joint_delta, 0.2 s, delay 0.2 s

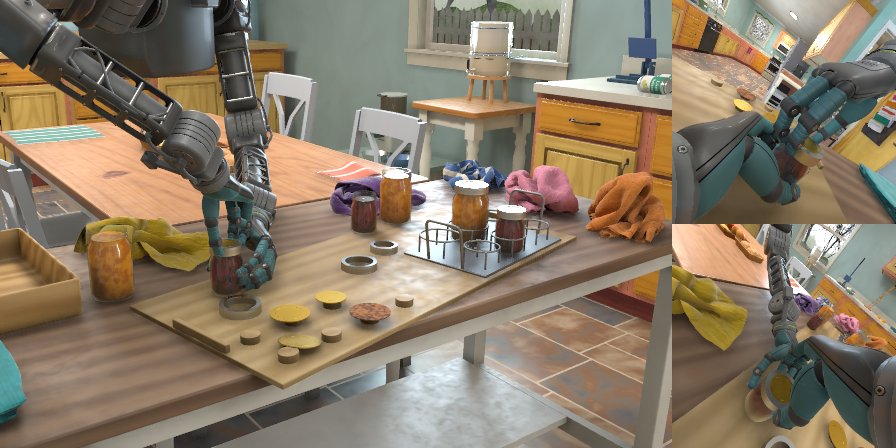R joints 51 99 -92 122 120 -38 -85, 284 -355 97, 0 1 -100, 19 98 1, 52, tips 7 13 124, 27 80 125, 7 81 125, -10 43 56. L joints 13 -8 -69 69 36 -9 48, 283 -351 48, -33 -87 -37, -93 36 -2, 56, tips 14 -12 124, 22 -83 126, 4 -83 126, -13 -81 122. Torso joints 464. Base. Camera 747 -1437 496, -23 93 -30, 97 25 1

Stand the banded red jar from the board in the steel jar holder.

R500499499499500502499516t506492500i498508500m500507500r500498506 L491497508500492501497517t501509500i500493499m500493499r500491500 B500500500
